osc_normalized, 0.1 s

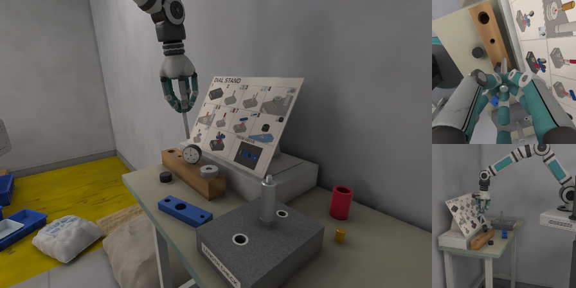R 564 316 235, 10 6 -99, 60 -80 1, 7, tips 0 -12 146, 11 -3 146, 7 9 147, -7 9 147, -11 -3 147. Camera 470 -358 342, 26 91 -32, 96 -29 -2

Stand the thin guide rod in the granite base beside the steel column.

[0.060, -0.134, 0.015, 0.036, -0.083, -0.062, 1.00, 0.000, 0.000, 0.000, 0.000, 0.000, 0.000, 0.000, 0.000, 0.000, 0.000, 0.000, 0.000, 0.000, 0.000, 0.000]
